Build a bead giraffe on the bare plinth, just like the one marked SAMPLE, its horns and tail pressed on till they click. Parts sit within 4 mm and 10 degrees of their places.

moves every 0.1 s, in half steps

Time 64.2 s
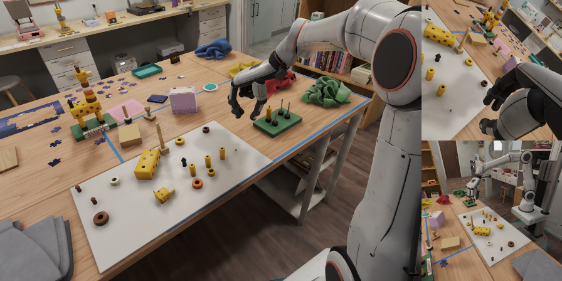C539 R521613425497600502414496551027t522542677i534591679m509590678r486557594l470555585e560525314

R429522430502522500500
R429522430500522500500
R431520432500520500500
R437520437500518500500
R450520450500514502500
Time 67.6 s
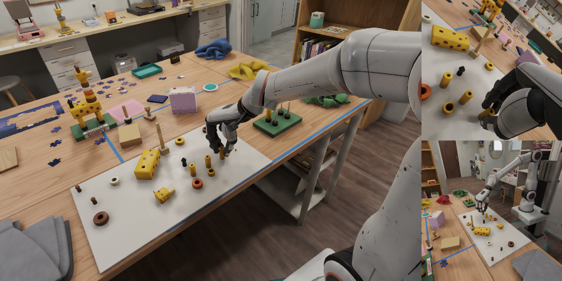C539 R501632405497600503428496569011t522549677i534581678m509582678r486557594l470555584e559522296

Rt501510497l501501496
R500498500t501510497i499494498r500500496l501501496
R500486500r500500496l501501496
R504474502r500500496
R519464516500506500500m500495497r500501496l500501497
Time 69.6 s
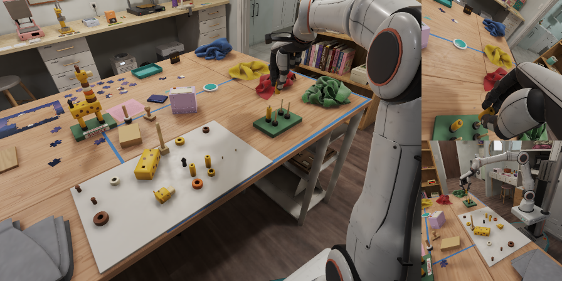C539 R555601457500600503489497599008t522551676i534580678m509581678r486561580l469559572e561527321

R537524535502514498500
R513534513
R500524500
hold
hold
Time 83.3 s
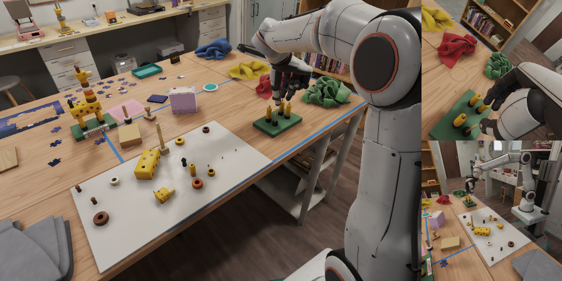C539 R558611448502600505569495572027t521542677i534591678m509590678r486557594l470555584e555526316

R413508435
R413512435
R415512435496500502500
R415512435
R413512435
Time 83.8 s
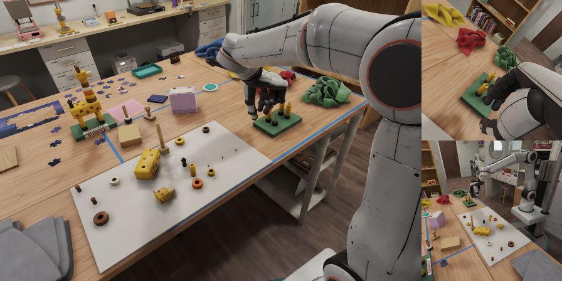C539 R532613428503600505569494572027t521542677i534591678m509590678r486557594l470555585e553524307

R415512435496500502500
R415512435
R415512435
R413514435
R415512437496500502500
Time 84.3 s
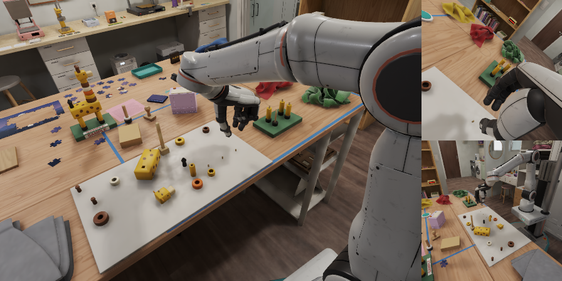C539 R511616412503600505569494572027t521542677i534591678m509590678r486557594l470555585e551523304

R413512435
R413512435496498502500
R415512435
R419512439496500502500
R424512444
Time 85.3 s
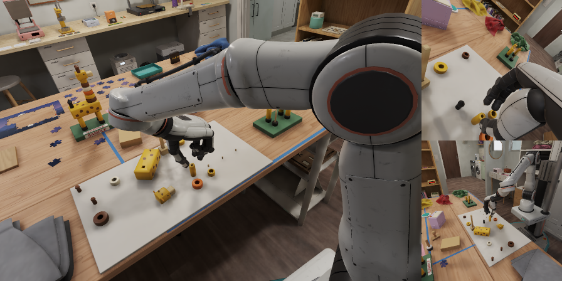C539 R478623387503600503569496572027t521542677i534591678m509590678r486557594l470555585e539526305

hold
hold
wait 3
R504498500
hold
hold
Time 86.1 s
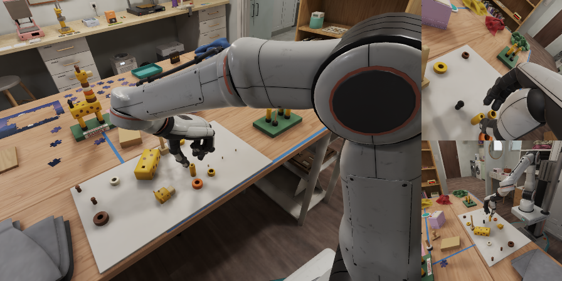C539 R478623387502600503569496572027t521542677i534591678m509590678r486557594l470555585e540526305

hold
R500518500
R498534500498498500500
R500540500
R502534500
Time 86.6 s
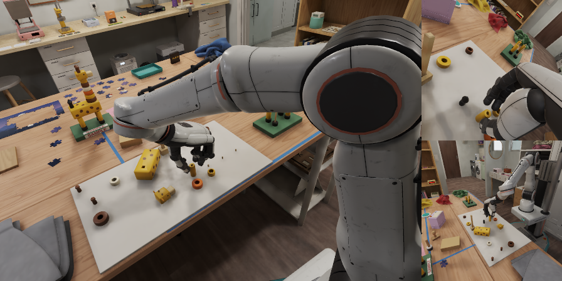C539 R478630387503600502569497573027t521542677i534591678m509590678r486557594l470555585e538526307

R502520500
hold
hold
R502498498
Rt500503500i500496500m500497500
Rt500505500i500494500m500495500
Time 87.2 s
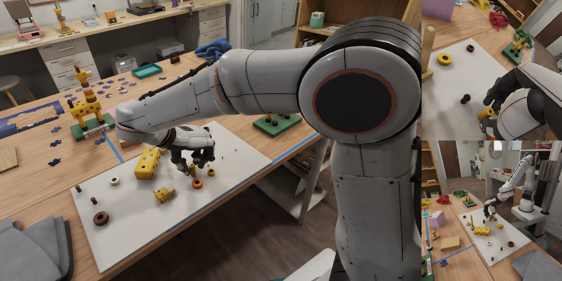C539 R478632387503600502569497573023t522544677i534589678m509589678r486557594l470555585e537527307

Rt500505500i500494500m500495500
Rt500505500i500494500m500495500
Rt500505500i500494500m500495500
Rt500505500i500494500m500495500
Rt500499500i500499499m500495500
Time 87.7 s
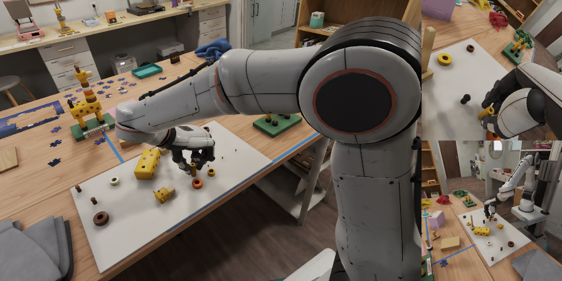C539 R478632387503600502569497573011t521549677i534581679m509581678r486557594l470555585e537527307

Rm500495500
Rt501507498i499495499m500499499
Rt501513497i499493499m500499499r500501496l500501497
R502496500r500500496l501500496
R502488500t501511497i498493498m500497498r500500496l501501496
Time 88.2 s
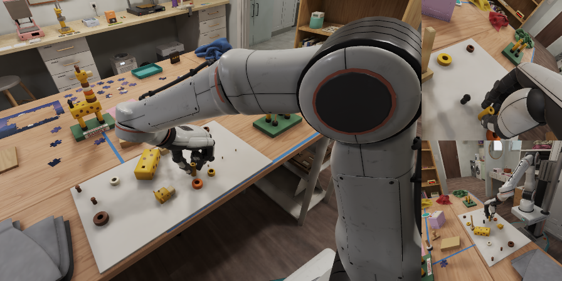C539 R478631387503600502569497573009t521550677i535581679m509580678r486557590l470556581e537527307

R506478502t501511497m500496498r500500496l501501496
R519468512i498492497r500500496
R538464525r500501496l500501497
R561466543t502512497r500501496l500501497
R576474554502500500500m499496498r500501496l500501497
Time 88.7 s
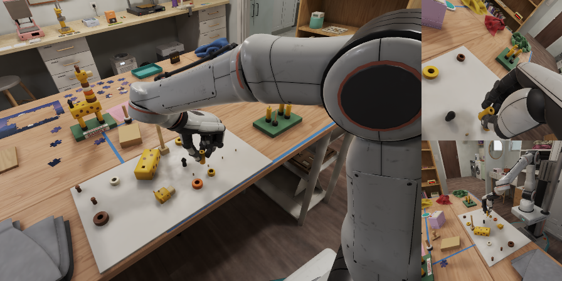C539 R487623394502600502569497573008t521550677i534580679m509580678r486558584l470558576e542525306

R582476559t502514496i498491497m499495498r500501496l500501497
R582476559t502515496l500501497
R582476559r500502498
R582476557502502500500r499502498
R582476557t502514496
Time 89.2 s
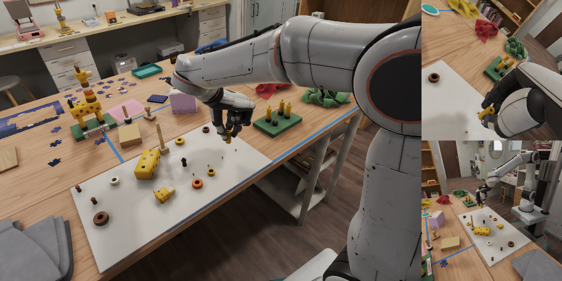C539 R509617411501600501569498572007t521551677i535580679m508580678r486560580l469559572e550524304

R584476559
R582476559
R583474561
R582474559504500498500
R582476559
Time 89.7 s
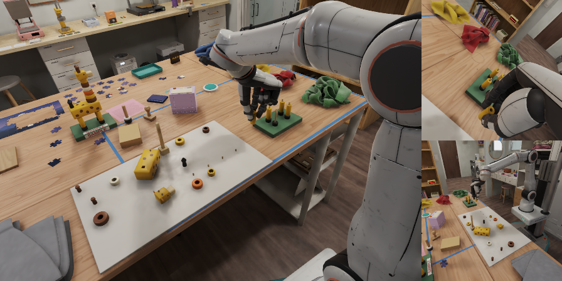C539 R531611427501600502569498572007t521551677i535580679m508580678r485560580l469559572e553524307

R580476559
R580476559
R576478554i497490497r500501499
R572480550
R551492536
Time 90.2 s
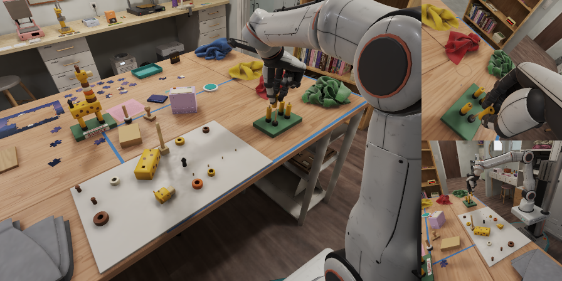C539 R551606442501600502569498572008t520551677i534580679m508580678r486561579l469559572e555525314

R530502522
R513506509
hold
hold
hold
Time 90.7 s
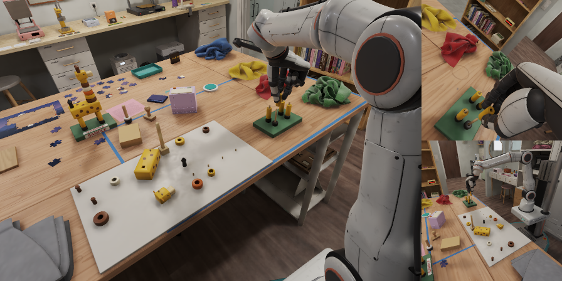C539 R554607444502600503569497572008t520551677i534580679m508580678r486561579l469559572e555526316

hold
hold
R498498498t503513496i498489496
hold
hold
hold
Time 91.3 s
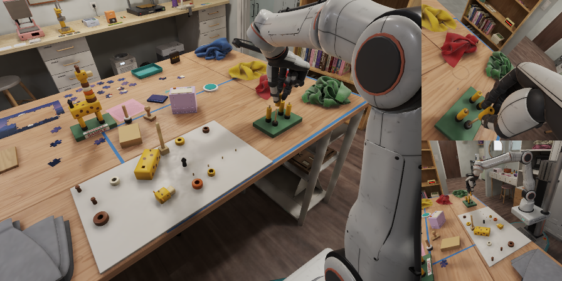C539 R554607444502600503569497572007t521551677i534580679m508580678r486561579l469559572e555525315

R498508498502500498500
R494518498504500498500
R496522498504500498500
R500522498
R500526498
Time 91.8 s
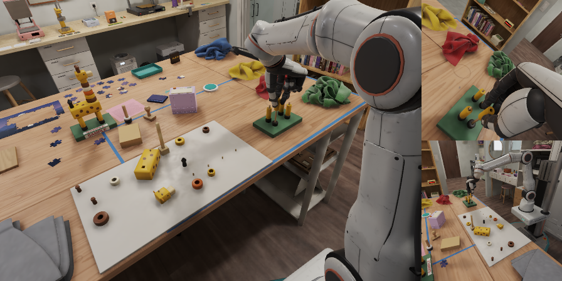C539 R553612444503600505569494572007t521551677i534580679m508580678r486561579l469559572e555526315

R500536498
R500546498
R502550500
R502540498
R500526498
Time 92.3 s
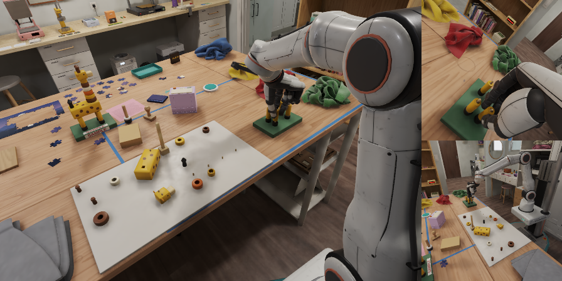C539 R553623444503600505569495572007t521550677i534580679m508579678r486561579l469559572e554526319

R500512498
hold
hold
hold
Rt501507498i499494498m500498499
Rt499500500i500499500m500499500
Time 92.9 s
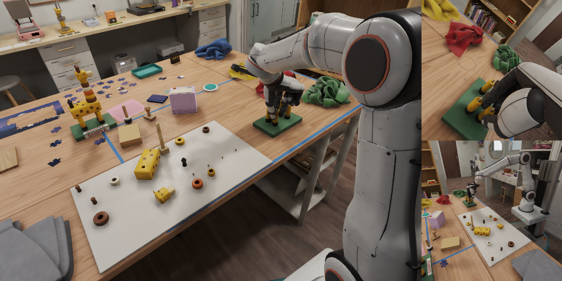C539 R553625444503600505569494572008t520550677i535580679m508579678r486561579l469559572e554527319

Rt500499500i500501500m500501500
Rt500499500i500502500m500502500
Rt500498500i499503500m500503500
Rt500498500i499503500m500503500
Rt501495499i499508499m500507500r500498505l501498504
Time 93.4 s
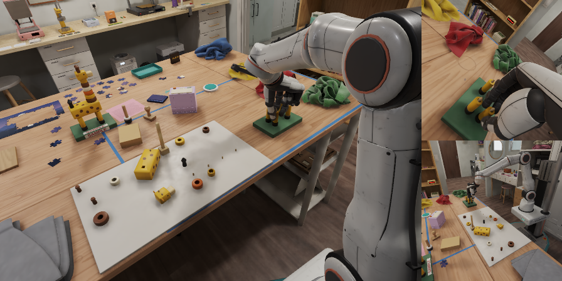C539 R553625444503600505569494572015t520547677i534584679m508583678r486561580l469559572e554527319

Rt501497499i500506499m500505500l500498504
Ri500503500r500496506l501498508
Rm501501500r500498507l501498506
R500488498t500501500i500499500r500499506l500500504
R500470498r500501505l500500502
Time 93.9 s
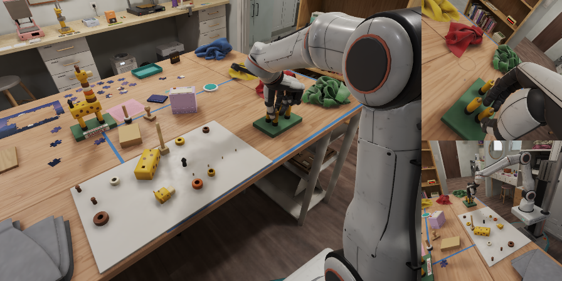C539 R553623444503600505569494572022t521545676i534588678m509588678r486557590l469556581e554526319

R492446495500496500500r500500503l501500503
R477426488500486500500r500500503l501500502
R457430481500476500500l501500502
R444452475500468500500
R436478473498464500500l500499501
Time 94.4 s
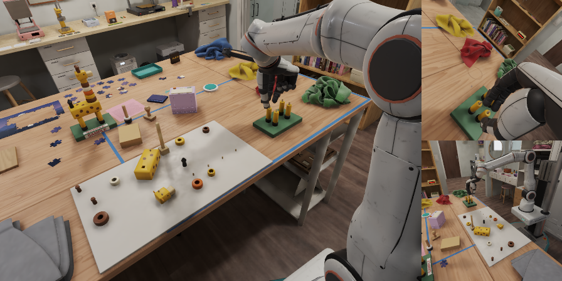C539 R543608440503600505553494584021t521545676i534588678m509588678r486557594l470556585e555524310

R432488470498462500500
R430492470500462502500
R434492471500462502500
R432492470500462502500
R434492471500462502500
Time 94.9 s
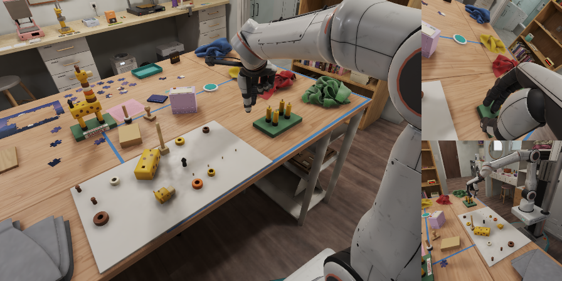C539 R524606432502600506520494598021t521545676i534588678m509588678r486557594l469555585e557523301

R432492470500462504500
R432494470498462504500
R434492473498462502500
R432492472500460502500
R434492473500462502500
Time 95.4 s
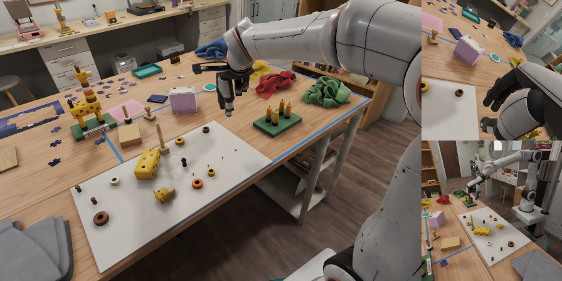C539 R506604424500600505483495598021t521545676i534588678m509588678r486557594l469555585e558522297

R434494471498462502500
R432492470498462504500
R432492472500462504500
R432492472500462502500
R432494472498462502500
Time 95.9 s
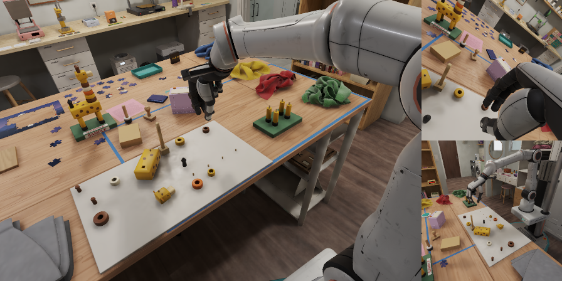C539 R487602416499600504450496586021t521545676i534588678m509588678r486557594l469555585e558522297

R434494473498462502500
R432494470498462504500
R432494472498462504500
R432494472498462502500
R432492472500462502500
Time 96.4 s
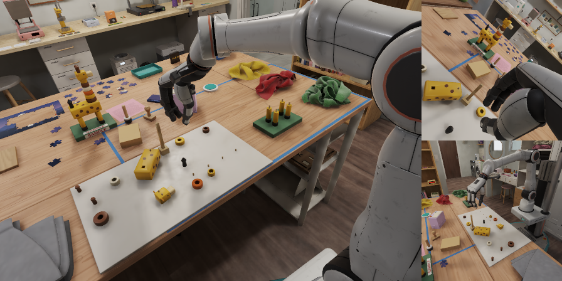C539 R468600409498600503422497563021t521545676i534588678m509588678r486557594l469555585e554523303

R432492470500462502500
R432494470498462502500
R434494473498462502500
R432498472498462502500
R436504473498464502500
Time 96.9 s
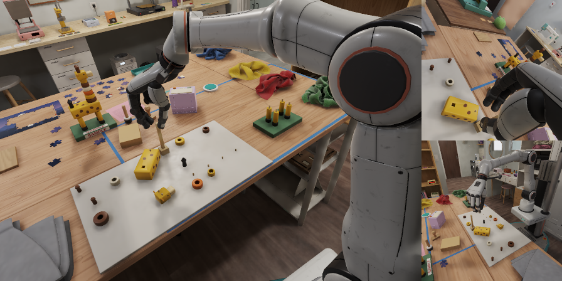C539 R452599401498600502406497534021t521545676i534588678m509588678r486557594l469555585e547525311

R440524475498466502500
R444548477498468502500
R457572483498476502500
R477586490498486502500
R494580496
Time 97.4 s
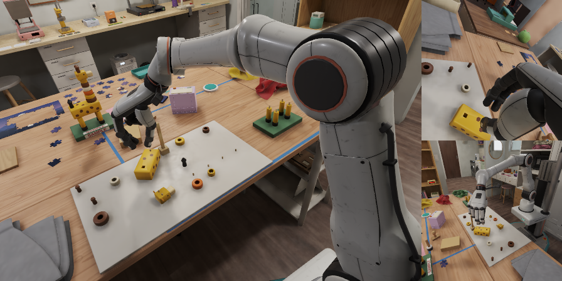C539 R438615396498600501400498509021t521545676i534588678m509588678r486557594l469555585e538529319

R500564498
R504540498
R504518500
hold
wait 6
R504496498t500494500i500506500m500505500
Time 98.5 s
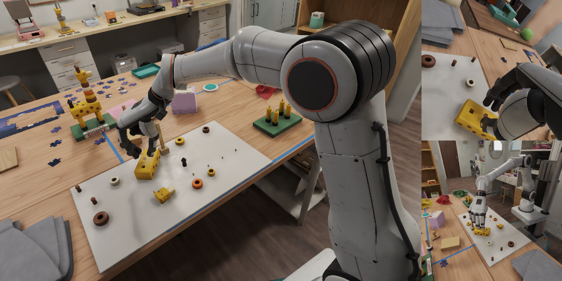C539 R438623396497600500401497510021t521545676i534588678m509588678r486557594l469555585e537530321

Rt500489500i500511500m500511500
Rt500484500i500516500m500515500
Rt500483500i500517500m500517500
Rt500488500i500512500
R502498500
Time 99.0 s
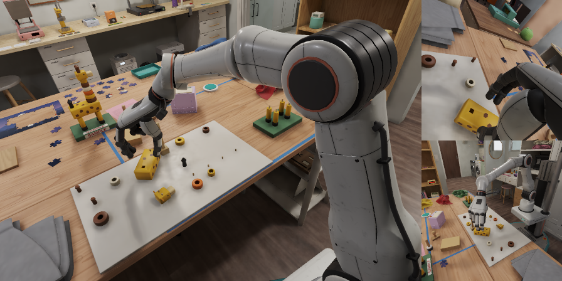C539 R439623396497600500401497510060t521526676i534608678m509608678r486557594l469555585e537530321

hold
hold
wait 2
R502504502500498502500
R502512506
R501524508
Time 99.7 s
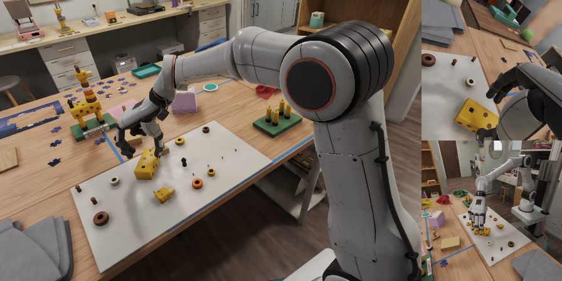C539 R439624397496600500400496509067t521522676i534611678m509611678r486557594l469555585e536531322

R502536504
R504538500502500500500
R502528498
R502516498
hold
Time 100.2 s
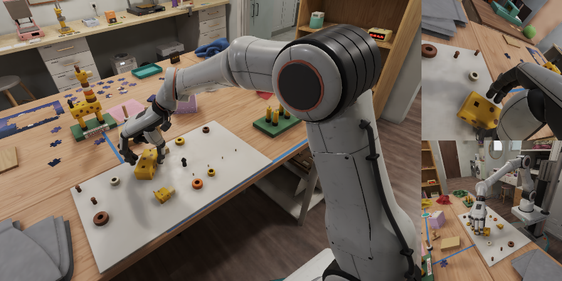C539 R439632397496600501400496509067t521522676i534611678m509611678r486557594l469555585e535532324

R502500500
hold
hold
Rt501507500i500495500m500495500
hold
Rt500506500i500495500m500495500
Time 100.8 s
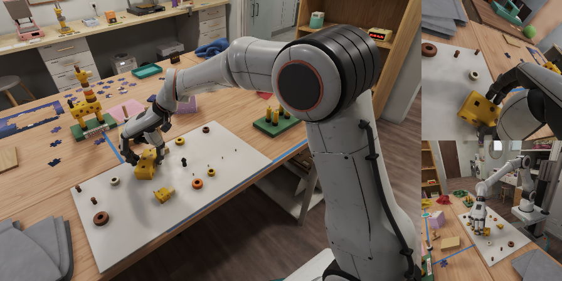C539 R439633398496600501400496509058t521528676i534607678m509607678r486557594l469555585e535532324

Rt500504500i500494500m500495500
Rt500498500i500494500m500495500
Rt500498500i500494500m500495500
Rt500504499i500498499m500498499
Rt501517497i499494498m499495498r500501497l501501497
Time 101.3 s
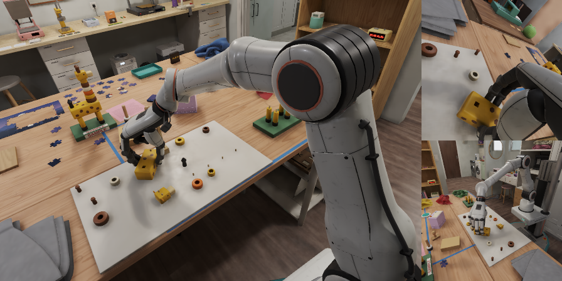C539 R439633398496600501400496509051t521528676i534601678m509601678r486557594l470555585e535532324

Rt502527495i499490498m499491497r500500496l501501496
Rt502527494i498487497m499488496r500500496
R502490500t502527494i498485497m500487496r500500496l501501496
R502482500500498500500m500486496r500500496
R502478498500492502500r500501496l501501497
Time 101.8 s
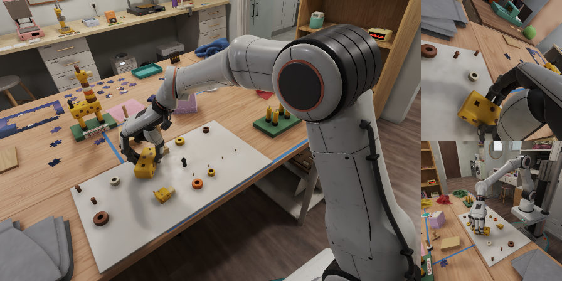C539 R439631398496600501400496507048t521531676i533600678m509600677r486557587l470557578e535532324

R502482498500484502500r500501496l500501497
R502488498500476500500
R502492496500470498500r499501496l500501497
R500492496498466500500
R500494496498466500500i499486497m499488496r500501497l500501497
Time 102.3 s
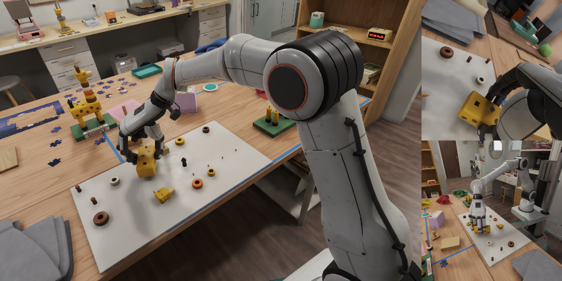C539 R439628397496600500401496484048t521531676i533600678m509600677r486558582l469559574e533535329

R502496498498466500500
R502494496498466500500r500502498
R502494496498466500500
R502494496498464500500
R502496498500466498500
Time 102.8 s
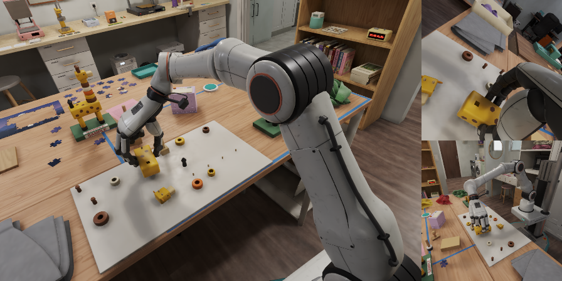C539 R439627396496600499412496453048t521531676i534600678m509600677r486560580l469559572e528541336

R502496498500468498500
R500498496498474500500
R500508498498484500500
R500510498498492498500
R502504498
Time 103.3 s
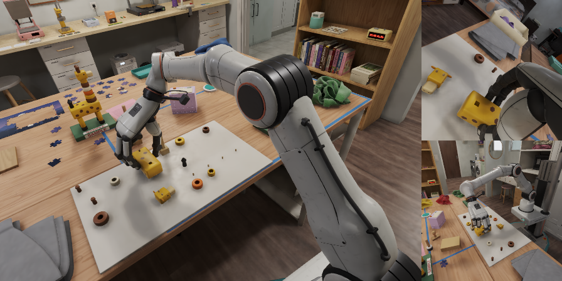C539 R439629396497600498423496436048t521531676i534600678m509600677r486560580l469559572e524547341

hold
hold
hold
R502506500
R502514500
R504516500500502500500
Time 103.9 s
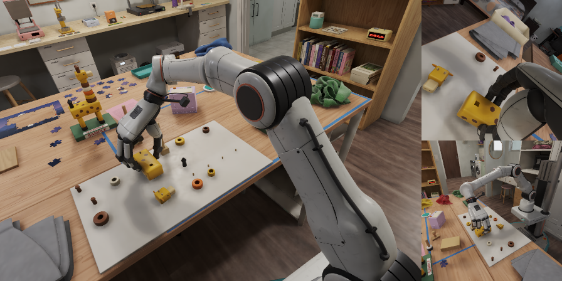C539 R439632396498600497423496436048t521531676i534600678m509600677r486560580l469559572e523547342

R504512500
R502506498
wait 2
Rt501514498i499493499m500494499
Rt500501500i500500501m500499500
Rt500499500i500501500m500501500
Rt500499500i500502500m500502500
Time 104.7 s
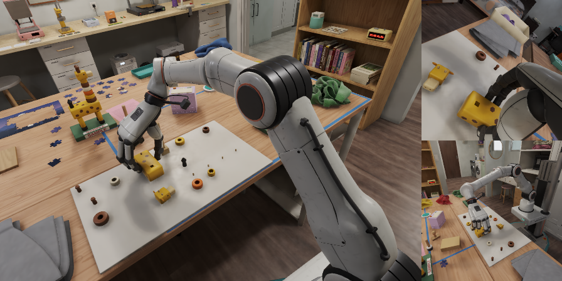C539 R439633396498600497423497437052t521528677i534602678m509602678r486560580l469559572e523547342

Rt500499500m500502500
Rt500498500i500503500m500503500
Rt500492500i500508500m500508500r500500504l500498504
R502498500i500508500r500498505
Rt501496500m500505500r500496506l501497508
